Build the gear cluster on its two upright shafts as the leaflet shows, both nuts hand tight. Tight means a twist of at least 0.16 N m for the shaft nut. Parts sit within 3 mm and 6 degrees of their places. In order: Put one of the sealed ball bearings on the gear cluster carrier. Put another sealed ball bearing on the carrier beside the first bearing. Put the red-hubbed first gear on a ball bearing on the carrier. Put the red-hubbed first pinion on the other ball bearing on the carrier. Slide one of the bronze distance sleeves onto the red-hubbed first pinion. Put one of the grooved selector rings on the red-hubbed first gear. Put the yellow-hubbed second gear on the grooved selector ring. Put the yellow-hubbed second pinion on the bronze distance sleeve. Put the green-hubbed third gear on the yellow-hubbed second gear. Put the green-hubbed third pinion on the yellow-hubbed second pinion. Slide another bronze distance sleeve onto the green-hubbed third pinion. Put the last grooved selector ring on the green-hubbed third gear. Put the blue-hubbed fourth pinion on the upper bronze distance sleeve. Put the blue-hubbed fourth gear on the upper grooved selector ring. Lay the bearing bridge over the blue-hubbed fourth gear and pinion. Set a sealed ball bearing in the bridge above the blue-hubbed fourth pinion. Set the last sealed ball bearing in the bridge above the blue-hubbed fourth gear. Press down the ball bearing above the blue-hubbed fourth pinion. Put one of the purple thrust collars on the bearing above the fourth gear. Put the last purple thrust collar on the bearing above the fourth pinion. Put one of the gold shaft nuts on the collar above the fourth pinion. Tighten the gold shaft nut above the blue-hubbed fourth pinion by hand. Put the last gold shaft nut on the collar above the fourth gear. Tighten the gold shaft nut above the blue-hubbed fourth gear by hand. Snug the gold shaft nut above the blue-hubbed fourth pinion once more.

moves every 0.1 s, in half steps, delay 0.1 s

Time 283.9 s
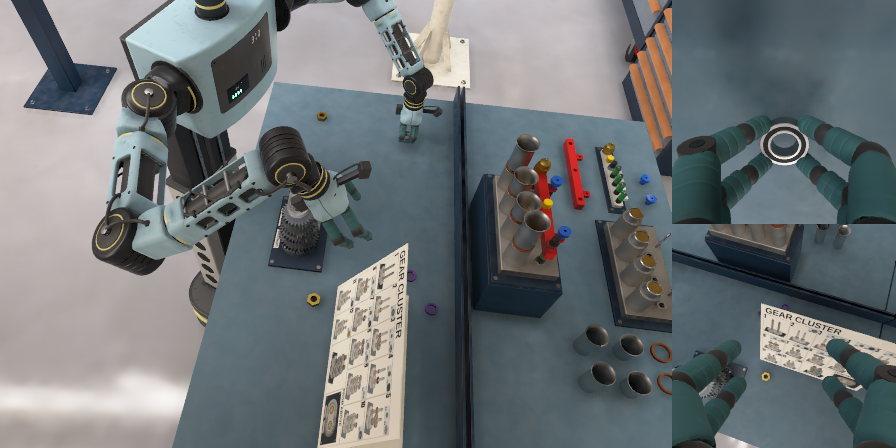C557 R512689377549586510520500402070t519457630i519543631m481543631r481458631e420681359 L566802536500600500485500401021t519519629i519482630m481483630r481518630e522697574

L479404379500572500500t499488496i500521491m500521491r500478490
L468408374500574500500
L456414373499572502500
L447418374499570502500e532502457
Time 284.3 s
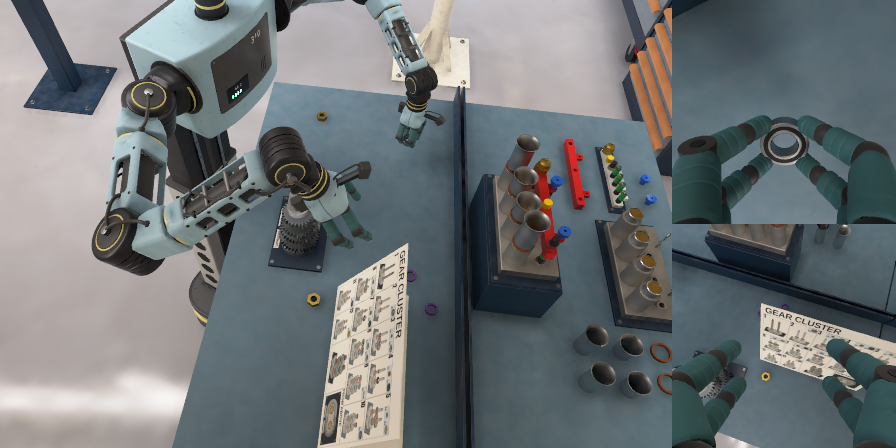C557 R512689377549586511520501402070t519457630i519543631m481543631r481458631e420681359 L563786516501600500447500415020t519518630i519482630m481483630r481518630e525694572

L437422376499568502500
L428426376500566500500
L418432379500566500500
L414436383500566500500
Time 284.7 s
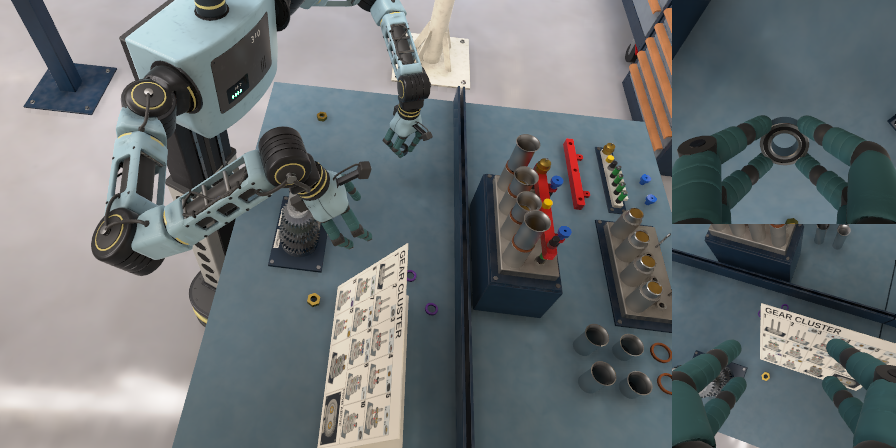C557 R512689377549586510520500402070t519457630i519543631m481543631r481458631e420681359 L553772494500600500417500445020t519518630i519482630m481483630r481518630e530695564

L407442384499566502500e535514411
L401446388499566502500e533510401
L395450392499566502500
L390454397500568500500
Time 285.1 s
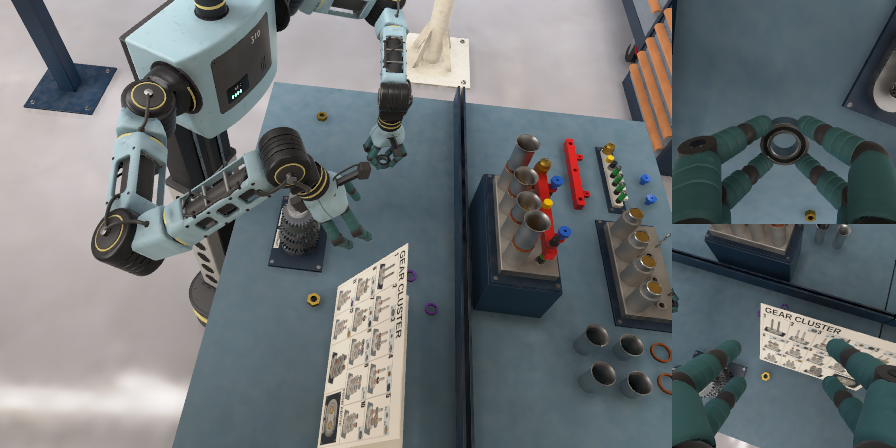C557 R512689377549586510520500402070t519457630i519543631m481543631r481458631e420681359 L537761473500600500402500483020t519518630i519482630m481483630r481518630e536698549

L384460401500568500500
L377466406500570500500
L370474414499572502500e493504372
L366482423499574502500e483502375
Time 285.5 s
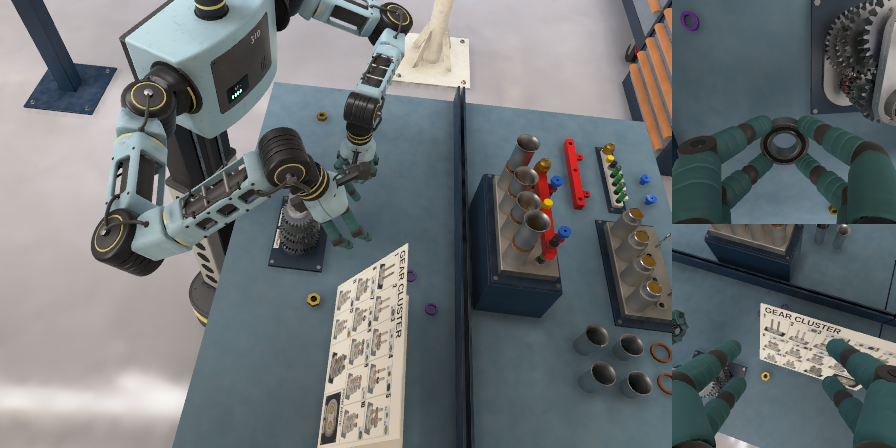C557 R512690377549586510520501402070t519457630i519543631m481543631r481458631e420681359 L517754455500600500403500525020t519518630i519482630m481483630r481518630e538700528

L363490435499576502500e472502380
L368498448499574502500e463506392
L392502463499560502500e467504417
L422504479497544501500
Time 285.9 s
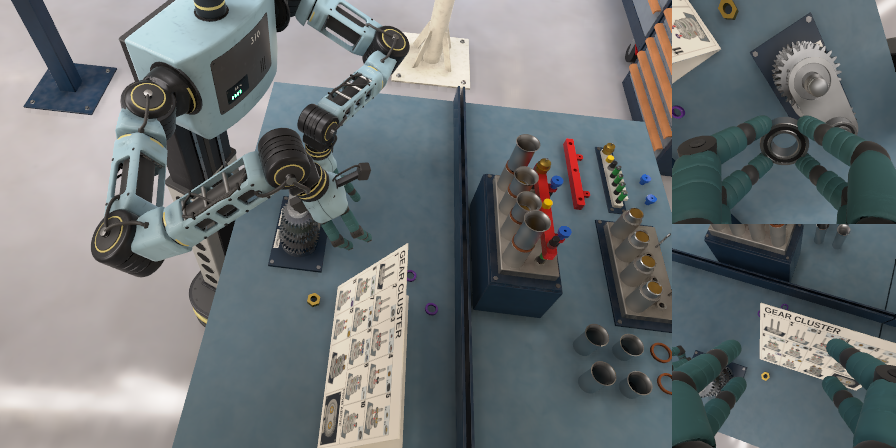C557 R512689377549586511520501402070t519457630i519543631m481543631r481458631e420681359 L493752442500600501424500565020t519518630i519482630m481483630r481518630e534701506

L458502490497524501500
hold
hold
hold
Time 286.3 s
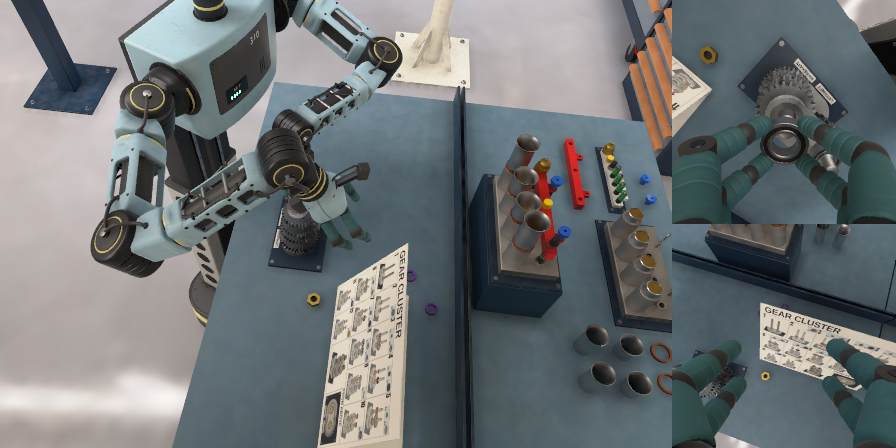C557 R511689377549586511520501402070t519457630i519543631m481543631r481458631e420681359 L483753439501600500439500579020t519518630i519482630m481483630r481518630e530701499

hold
hold
hold
L500500504
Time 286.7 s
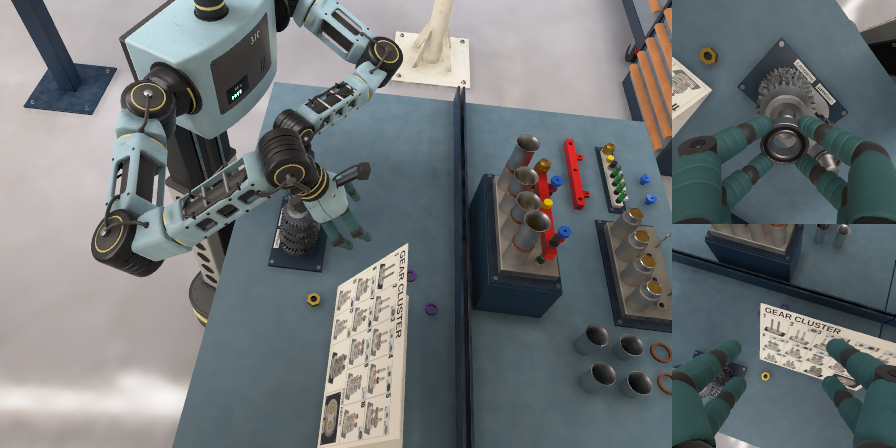C557 R512690377549586511520501402070t519457630i519543631m481543631r481458631e420681359 L483753439500600500439500579020t519518630i519482630m481483630r481518630e530701499

L501500507
hold
hold
hold
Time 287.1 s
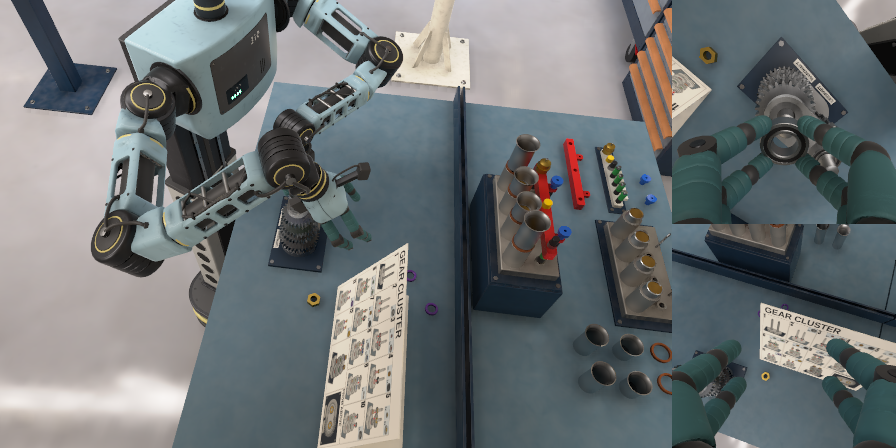C557 R512690377549586511520501402070t519457630i519543631m481543631r481458631e420681359 L483753439500600500439500579020t519518630i519482630m481483630r481518630e531701499

hold
L497504501
L497510503
L497522503
L497530503
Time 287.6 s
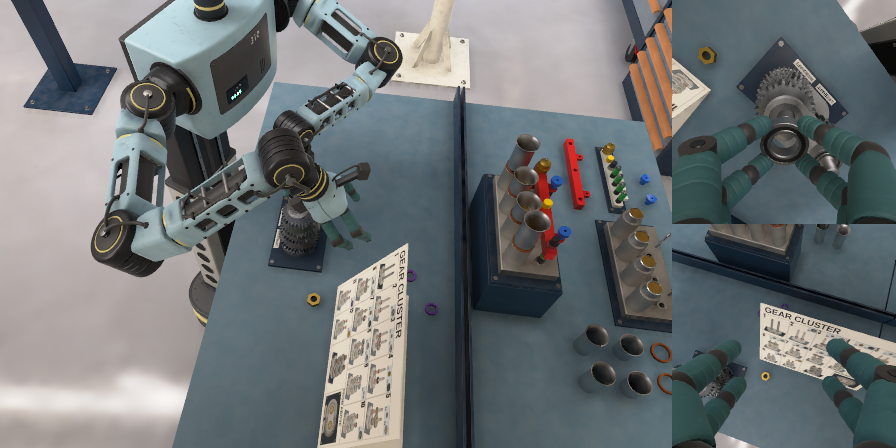C557 R511690377549586511520501402070t519457630i519543631m481543631r481458631e420681359 L483754439500600500439500579020t519518630i519482630m481483630r481518630e530701499

L498536504
L498538504
L498536504500500500500
L498530504
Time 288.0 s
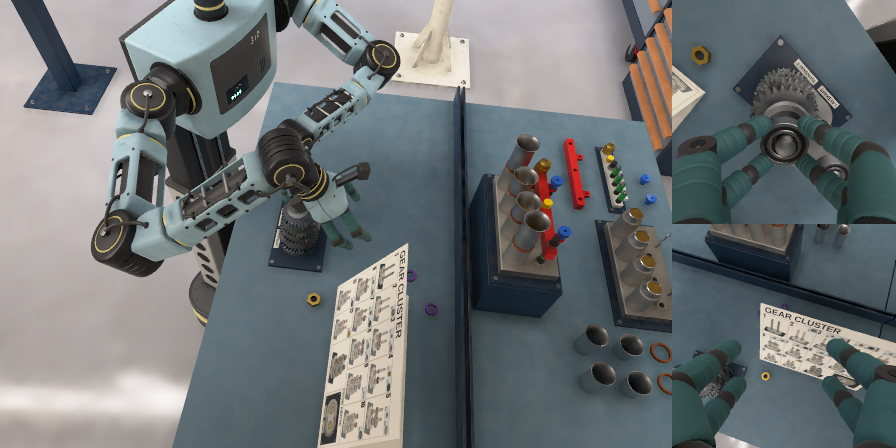C557 R512689377549586511520501402070t519457630i519543631m481543631r481458631e420681359 L483761439500600500439500579020t519518630i519482630m481483630r481518630e529704500

L499524502
L498518499i501521491m501520491r501479491
L500506500
Li501521491m501520491r501479491
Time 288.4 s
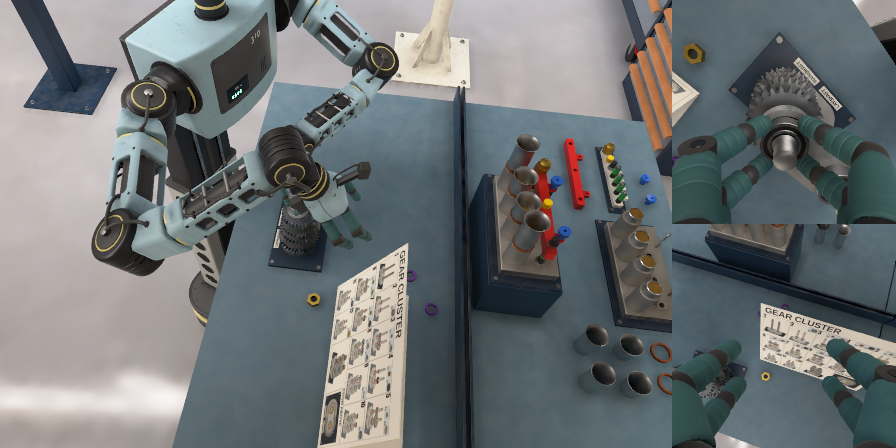C557 R512689377549586511520501402070t519457630i519543631m481543631r481458631e420681359 L483765440500600501439500579020t519518629i519482630m481483630r481518630e529706500

L499500502i501521491m501520491r501479490
L497498503i501521491m501520491r501479490
L495498502i501521491m501520492r501479491
L494498499i501521491m501520492r501479491
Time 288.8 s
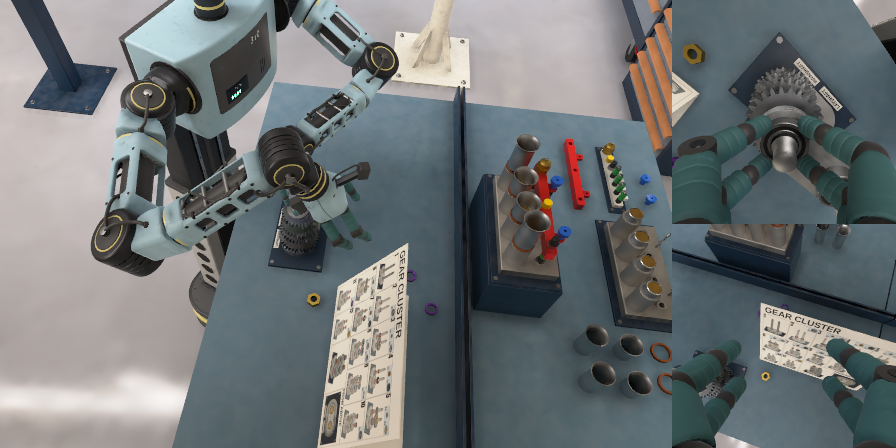C557 R512689377549586511520501402070t519457630i519543631m481543631r481458631e420681359 L483765440500600500439500579020t519518629i519482630m481483630r481518630e529706500

L495498498i501521491m501520491r501479491
L497498497i501521491m501520491r501479491
L497500497i501521491m501520491r501479490
L498502499t499491497i501516494m501515494r501484494
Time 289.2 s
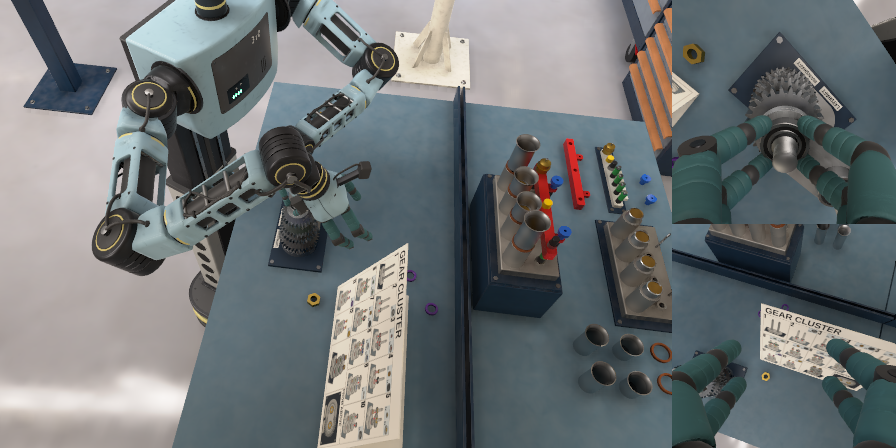C557 R512689377549586511520500402070t519457630i519543631m481543631r481458631e420681359 L483765439500600501439500579020t519518629i519482630m481483630r481518630e528706500

Lt500497499i500505498m500505498r500494498
Lt500501500i500499500m500499500r500501500
Lt500503500i500497500m500497500r500503500
Lt500504500i500495500m500495500r500504500
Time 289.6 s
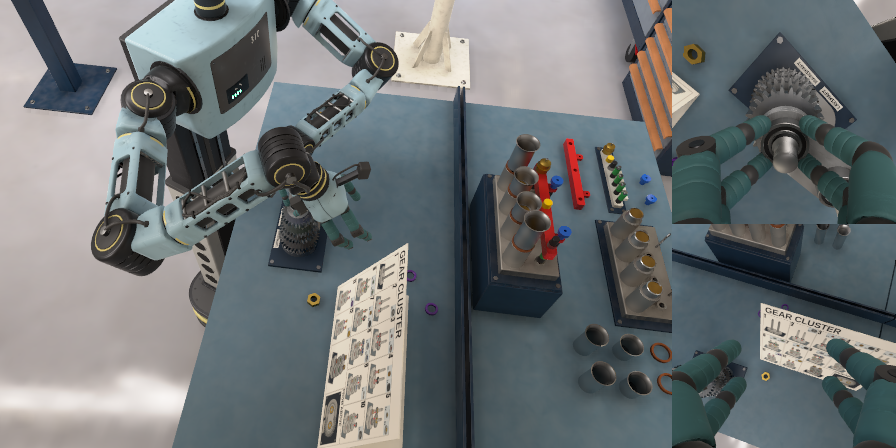C557 R512689377549586511520501402070t519457630i519543631m481543631r481458631e420681359 L483765439500600500439500579023t519520630i519481630m481482630r481520630e529706500

Lt500508501i500490501m500490501r500509501
Lt499510501i500489501m500488501r500510501
L497500503t499510501i500493501m500491501r500510501
Lt500503501i500497501m500497501r500509502
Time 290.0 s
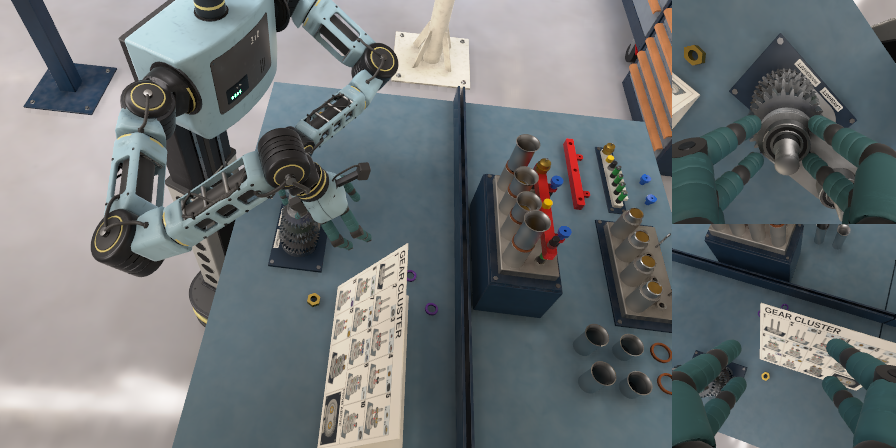C557 R511690377549586511520501402070t519457630i519543631m481543631r481458631e420681359 L483765439500600501439500579041t519529631i519472631m481472631r481525630e528706500

Lt500499500r500508501
L500498504t500497500r500507501
L500488504
L500476504r500505501
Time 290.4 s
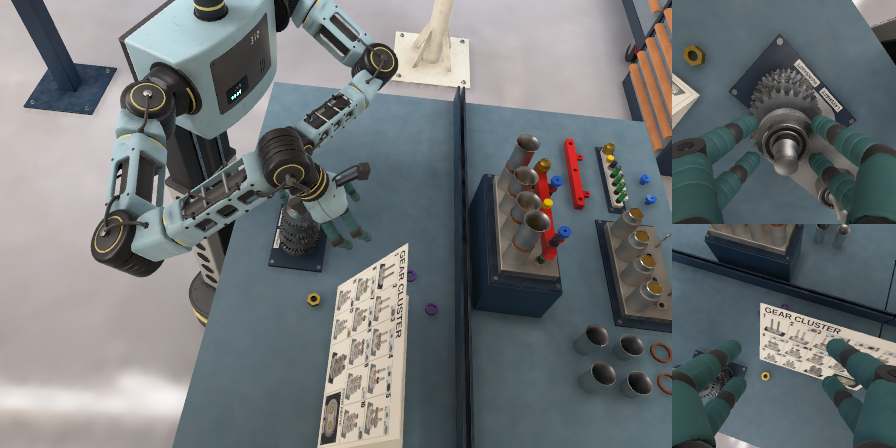C557 R512690377549586511520501402070t519457630i519543631m481543631r481458631e420681359 L483765439500600501439499579043t518530631i519470631m481471631r481532631e528706500

L498462504r500499501
L498454504r500496500
L499456502r500495500
L499464502
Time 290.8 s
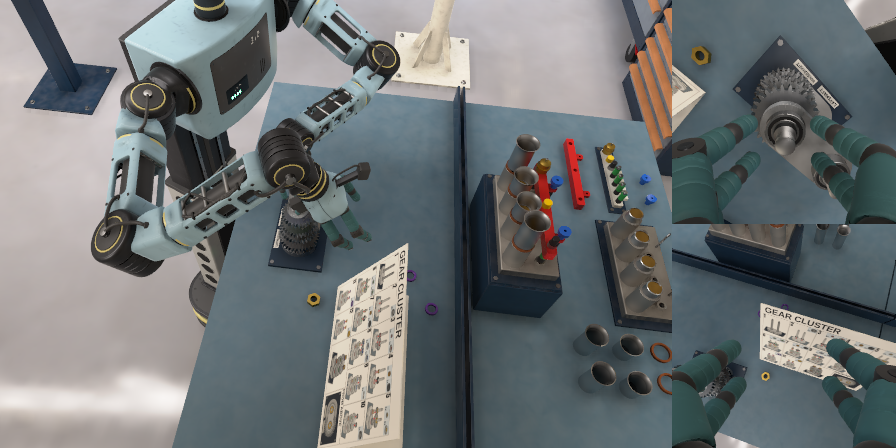C557 R512689377549586511520501402070t519457630i519543631m481543631r481458631e420681359 L483759439500600500439500579043t518529631i519470631m481471631r481532632e529704500

L499478502
hold
hold
hold
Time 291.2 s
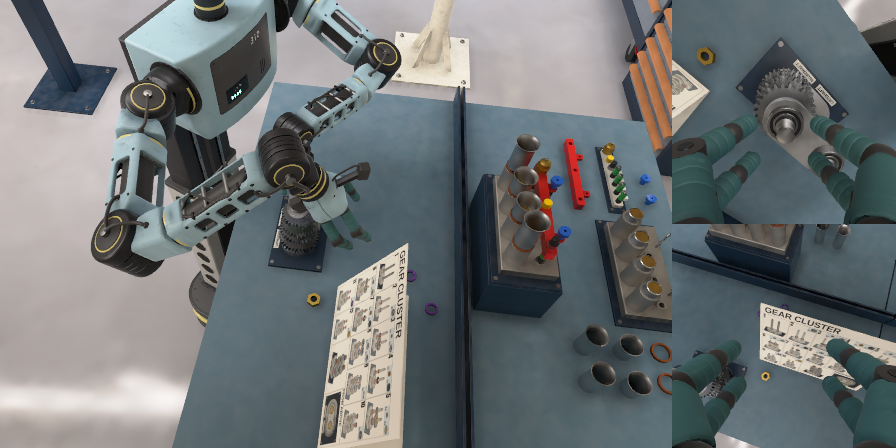C557 R512690377549586511520501402070t519457630i519543631m481543631r481458631e420681359 L483755439500600500439500579043t518529631i519470631m481471631r481530632e530703499

L500500515
L503500528
L506500551e519496537
L509502569e525494553
L508504580
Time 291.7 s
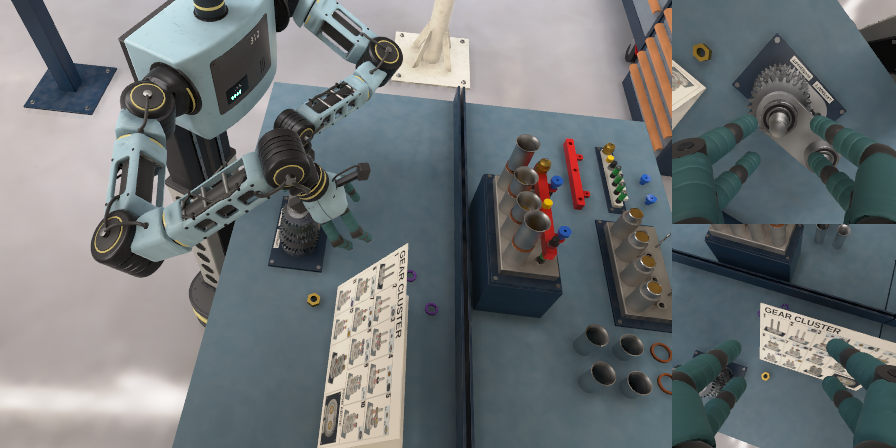C557 R511690377549586511520501402070t519457630i519543631m481543631r481458631e420681359 L483755443500600500439500579043t518529631i519470631m481471631r481530632e531703502

L506508579
L504520561502500501500
L502530540
L502538521
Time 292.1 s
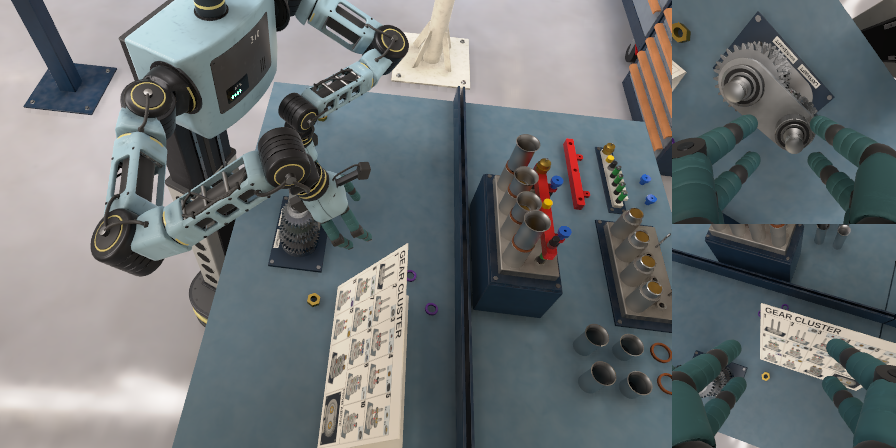C557 R512689377549586511520501402070t519457630i519543631m481543631r481458631e420681359 L485757456500600500439500579043t518529631i519470631m481471631r481530632e535703513

L500542509t500494501i500506500m500506500r500493500
L501534503t500488501i500512500m500512500r500487500
L498524504t500493500i500507500m500506500r500493500
L498512504t500494498i500510498m500510498r500490498
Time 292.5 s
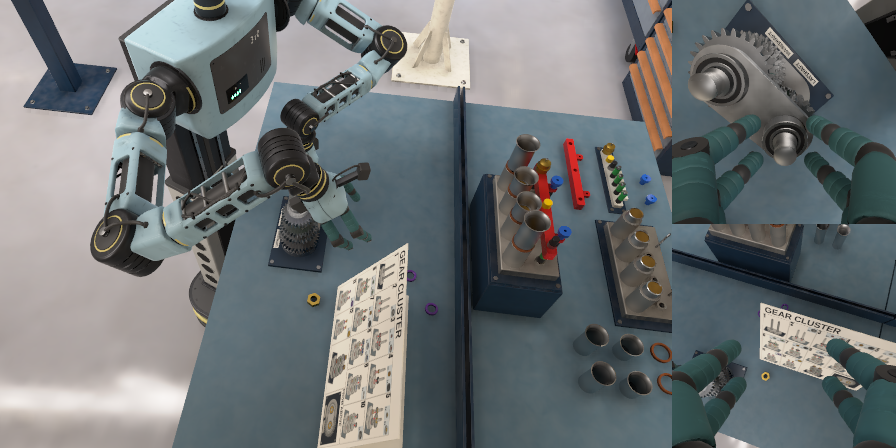C557 R512690377549586511520501402070t519457630i519543631m481543631r481458631e420681359 L485764458500600501439499579032t518524632i519475631m481476631r481524632e535705516

Lt500491496i500515494m500516494r500483494
Lt500487494i500522490m500523490r500476489
Lt500486494i500522490m500524489r500475489
Lt500493498i500513495m500516494r500484494
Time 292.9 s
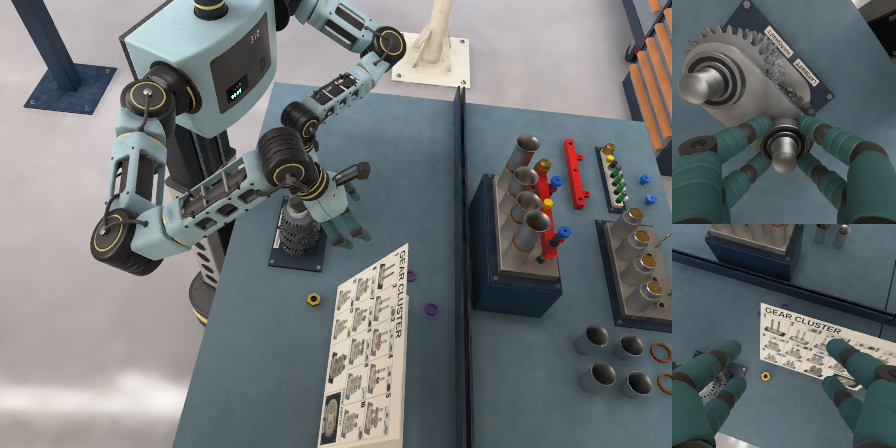C557 R512689377549586511520501402070t519457630i519543631m481543631r481458631e420681359 L485765458500600501439499579019t519518630i519483630m481481630r481519631e534706516

Lt500493498i500514495m500517494r500483494
R498498504 Lt500491497i500517493m500519492r500480492
Lt499493498i500513495m500515494r500484494
hold
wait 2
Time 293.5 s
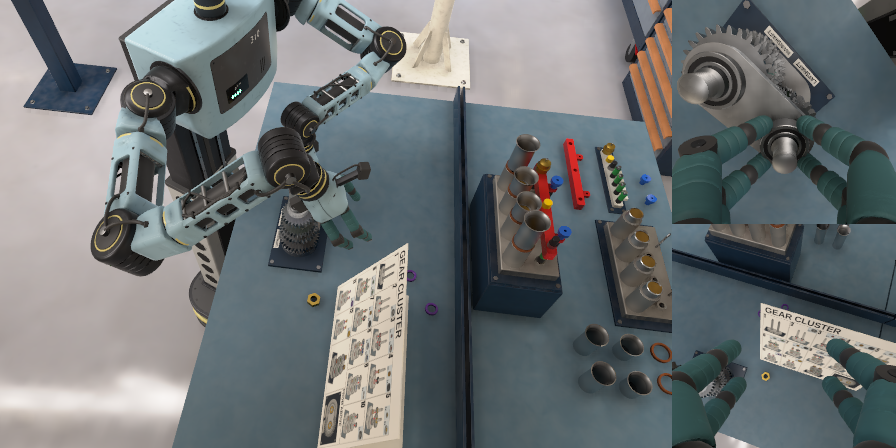C557 R512689377549586511520501402070t519457630i519543631m481543631r481458631e420681359 L485765458500600501439499579019t519518630i519483630m481482630r481519630e534706516

L499498502
L499496502
L499494502
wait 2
L499502502t500492497i500514495m500517494r500482493
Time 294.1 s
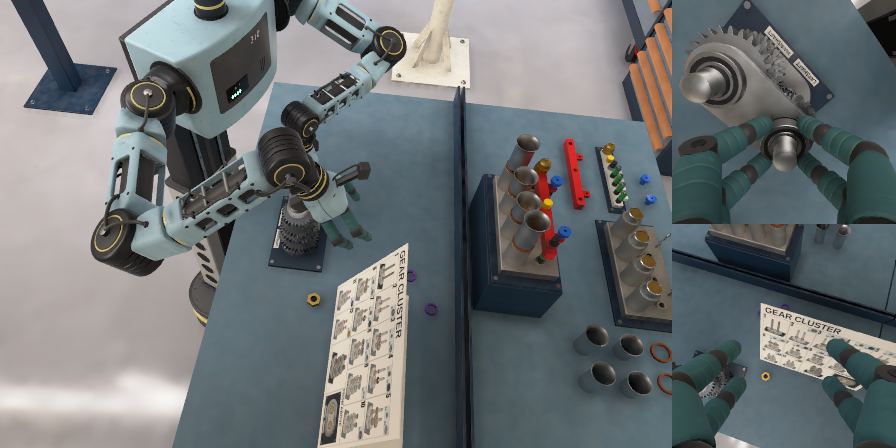C557 R512689377549586511520501402070t519457630i519543631m481543631r481458631e420681359 L485765458500600501439499579019t519518630i519483630m481482630r481519630e535706516

Lt500493497i500513495m500515494r500483493
L499504502
Lt499493498
L501502503
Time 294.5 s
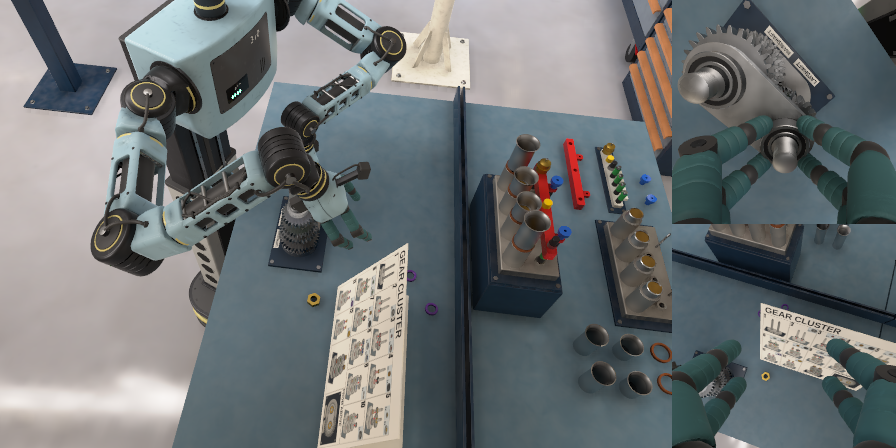C557 R512689377549586511520501402070t519457630i519543631m481543631r481458631e420681359 L485765458500600501439499579019t519518629i519483630m481482630r481519630e534706516

L500500504i500514495m500517494r500482493
L498502505
L497502503i500513495m500515494r500483494
L496502500i500514494m500517493r500482493
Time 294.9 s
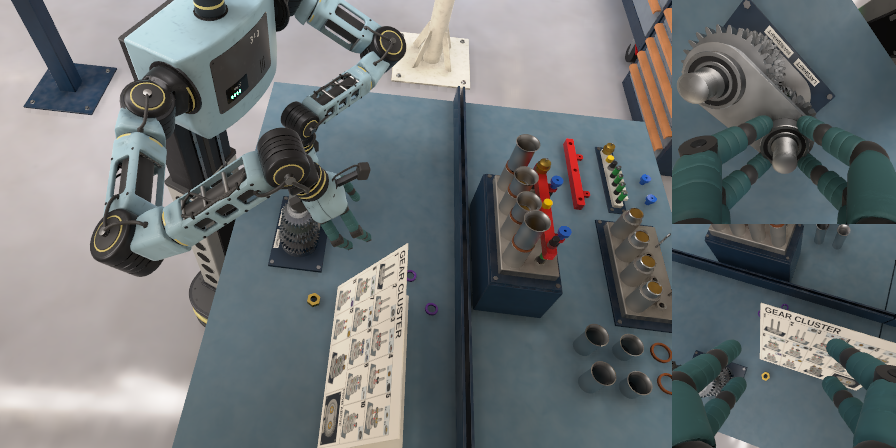C557 R511689377549586511520501402070t519457630i519543631m481543631r481458631e420681359 L485765458500600501439499579019t519518630i519483630m481482630r481519630e534706516

L496502498t500491497i500517493m500519492r500480492
L499502497t500489496i501519492m501521491r501477490
L500504500t500488495i501520491m501522490r501476489
L499504502t499491497i500515494m500517493r500482493
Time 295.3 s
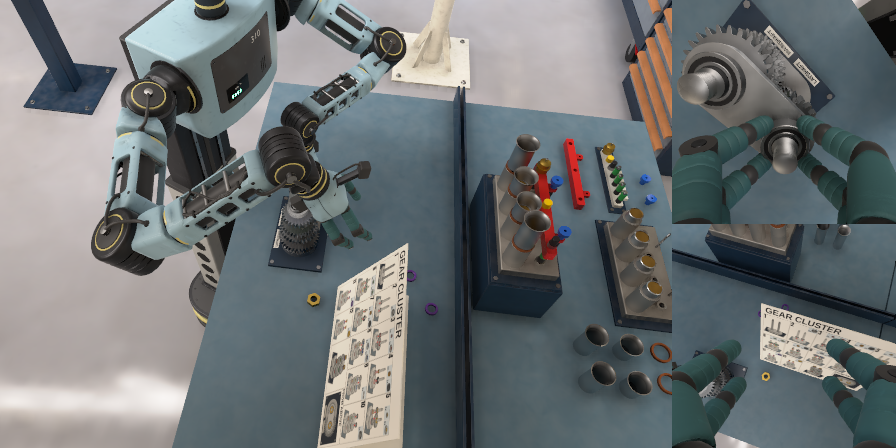C557 R512689377549586511520501402070t519457630i519543631m481543631r481458631e420681359 L485765458500600501439499579018t519518630i519484629m481482630r481519630e534706515

Lt500497499i500505498m500506498r500494498
Lt500502500i500499500m500499500r500501500
Lt500503500i500497500m500497500r500503500
Lt500505500i500495500m500495500r500505500
Lt499509501i500489501m500490501r500508501
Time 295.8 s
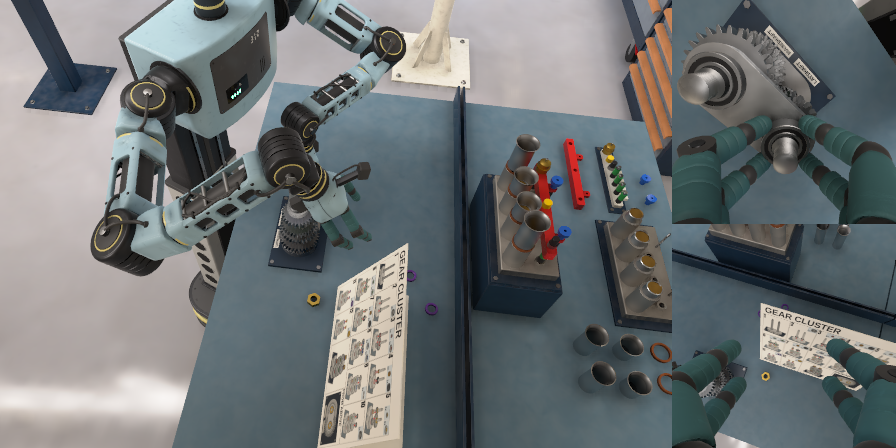C557 R512689377549586511520501402070t519457630i519543631m481543631r481458631e420681359 L485765458500600501439499579022t519520630i519482630m481481630r481521630e534706516

Lt499510501i500487501m500489501r500510501
Li500487501m500489501r500510501
Lt500502501i500488502m500494501r500503501
L499492502i500490502m500499500r500499500
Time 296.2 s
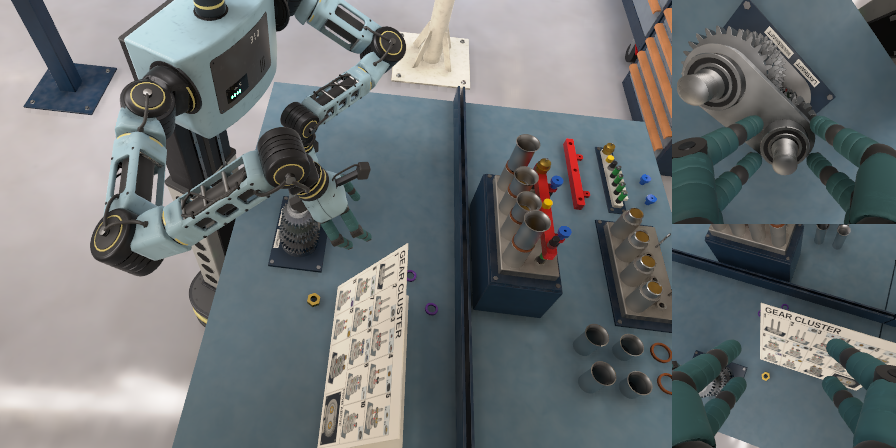C557 R511689377549586511520501402070t519457630i519543631m481543631r481458631e420681359 L485765458500600500439500579040t518530631i519474629m481471630r481530631e534706516

L501478503i500491502m500502500
L499462502t500499500i500496501
L498454504i500503500
L498456504i500506500
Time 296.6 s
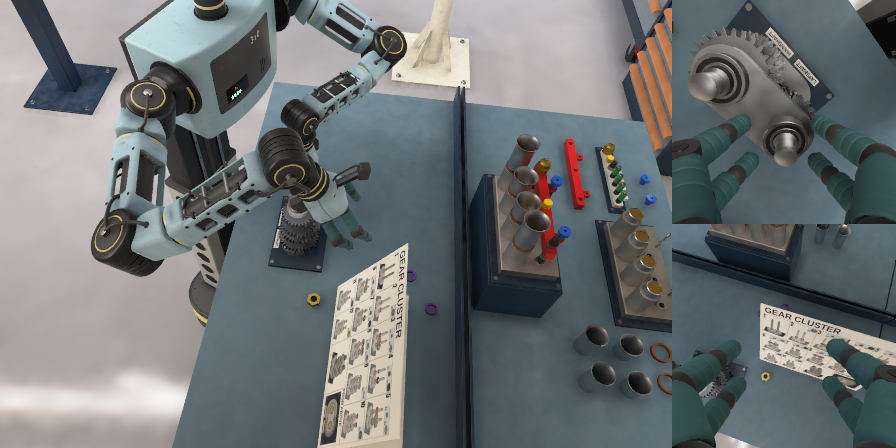C557 R512690377549586511520501402070t519457630i519543631m481543631r481458631e420681359 L485762458500600500439499579049t518530631i519465631m481470631r481530631e535705516

L498464504
hold
L499490502
hold
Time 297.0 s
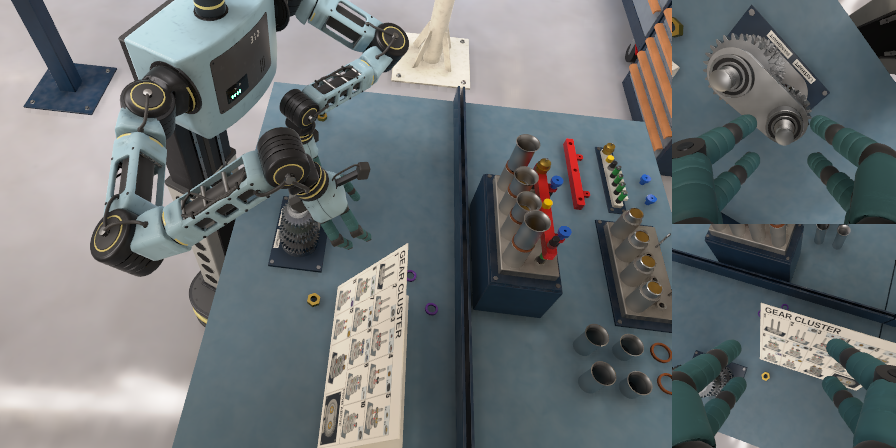C557 R511689377549586511520501402070t519457630i519543631m481543631r481458631e420681359 L485756458500600500439500579043t518529631i519470631m481471631r481529631e536703515

hold
L498500504
hold
L498504504
L498510504
L500522504
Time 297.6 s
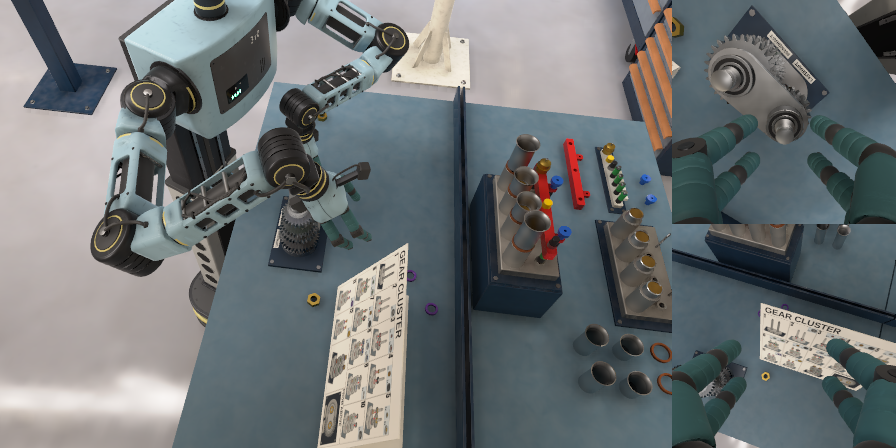C557 R512689377549586511520501402070t519457630i519543631m481543631r481458631e420681359 L485756458500600501439499579043t518529631i519470632m481471631r481529631e536703515

L500530504e500504504
L500536504
L500536504t500494500i500507499m500505500r500494500
L498528504t500488500i500513499m500511500r500488500
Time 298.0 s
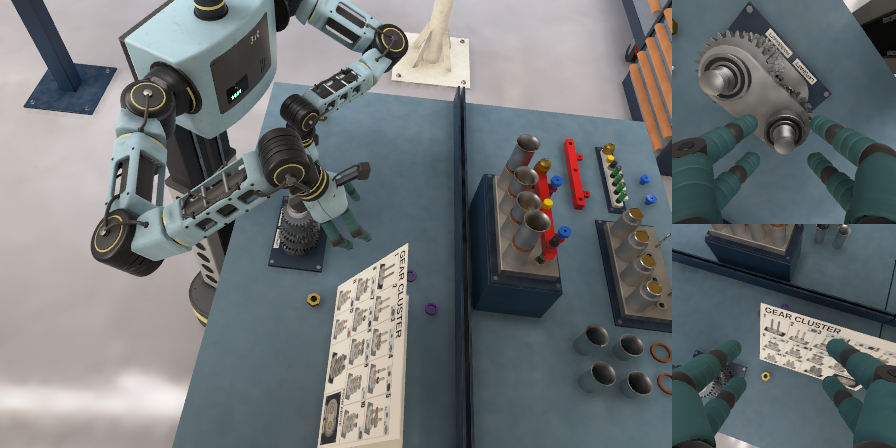C557 R512689377549586511520501402070t519457630i519543631m481543631r481458631e420681359 L485760458500600501439499579043t518529631i519470632m481471631r481529631e535704515

L498520505t500489500i500512500m500511500r500488500
L498510504498500499500t500497499i500504499m500504499r500496499
Lt500493497i500512496m500512496r500488496
Lt500487494i500521491m500521492r500479491
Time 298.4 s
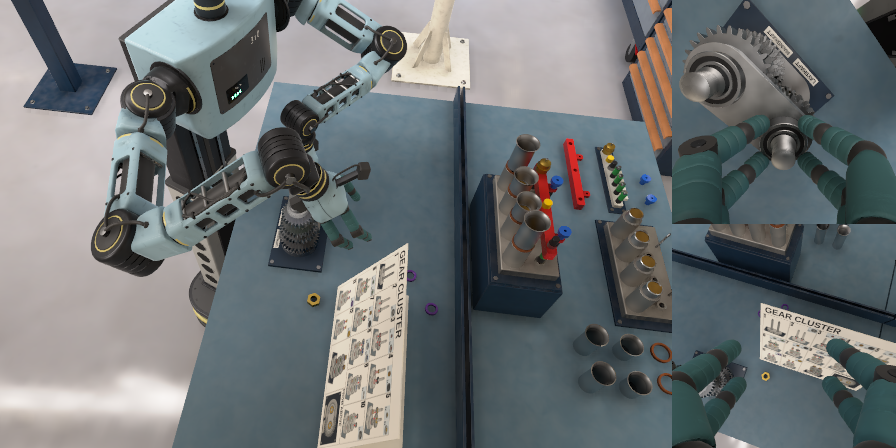C557 R512689377549586511520501402070t519457630i519543631m481543631r481458631e420681359 L485764458500600501439500579023t519519631i519480631m481479631r481520631e535705516

Lt500484494i500524489m500524490r500475489
hold
hold
Lt499487495
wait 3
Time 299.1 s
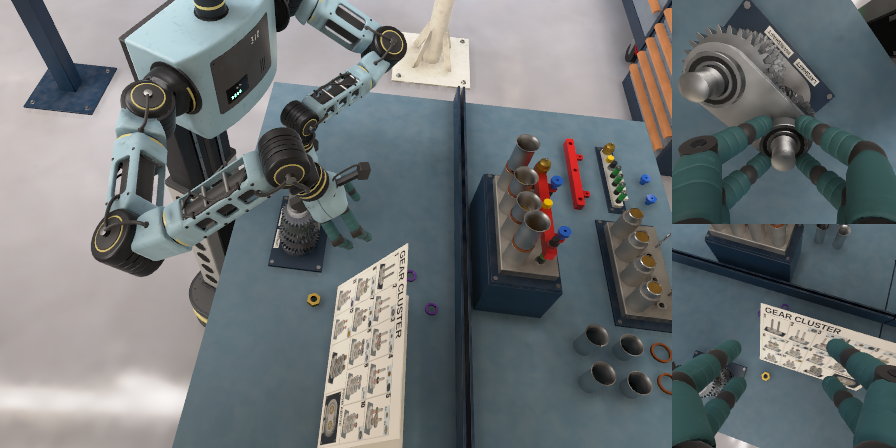C557 R512689377549586511520501402070t519457630i519543631m481543631r481458631e420681359 L485765458500600500439500579018t519516629i519483630m481481630r481518630e535705516

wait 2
L498498504
hold
L499500502
L501500503
hold
L500500504
L498500505
hold
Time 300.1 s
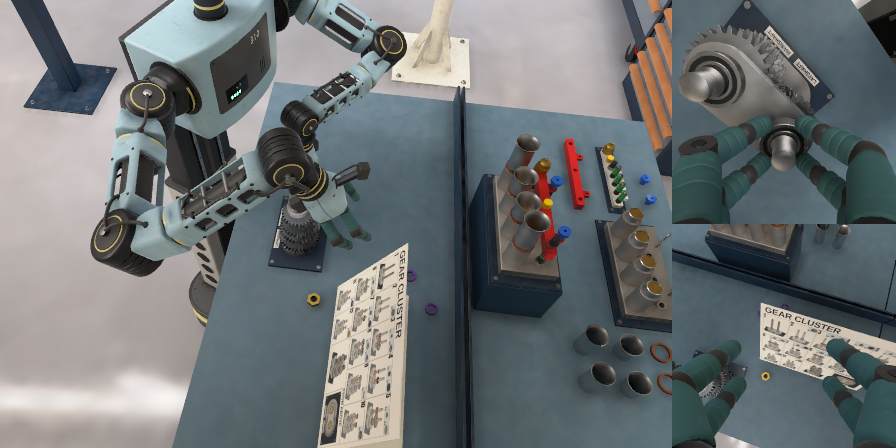C557 R511689377549586511520501402070t519457630i519543631m481543631r481458631e420681359 L485765458500600500439500579018t519516629i519483630m481481630r481518630e535705516

L497500503
L497502501
L500502500
L499504502
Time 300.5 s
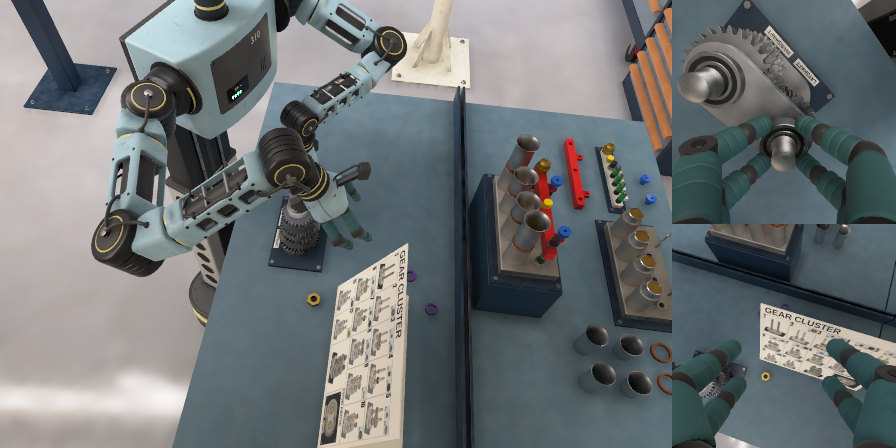C557 R512689377549586511520501402070t519457630i519543631m481543631r481458631e420681359 L485765458500600500439500579018t519516629i519483630m481481630r481518630e535706516

hold
hold
hold
L498504504
hold
